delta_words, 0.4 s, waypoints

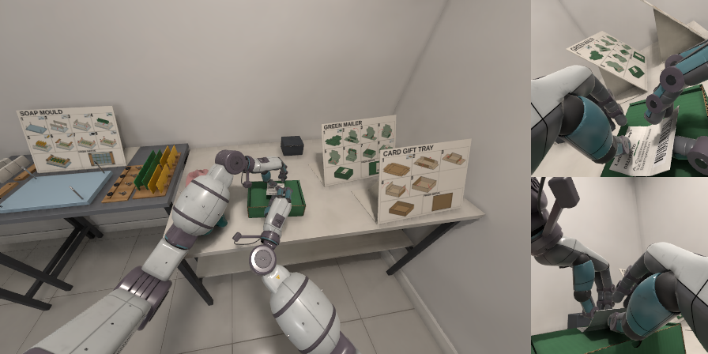R 45 517 474, 4 32 95, 56 -79 25, 18, tips 21 39 153, 29 77 154, 6 77 155. L 55 527 566, 33 92 19, -80 38 -46, 18, tips 21 -39 153, 29 -77 155, 5 -78 154. Base. Head 4 42. Camera 1409, 0 67 74, 100 0 0

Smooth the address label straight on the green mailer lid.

R right 1 near 11 tipaway 0 open 1t500499500i500500500m500500500 L down 6 away 1 tipaway 0 open 8t499508501i500500500m500499500
